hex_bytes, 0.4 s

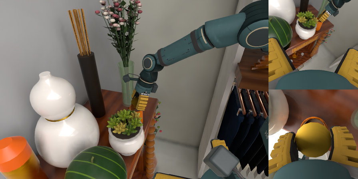R -9 474 585, -36 93 -9, -23 0 97, 56. L 82 288 177, -37 37 85, 90 -11 43, 87. Camera 594, -3 57 82, 100 5 0

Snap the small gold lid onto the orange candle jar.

82B8058A680080080078B800800800800800800009
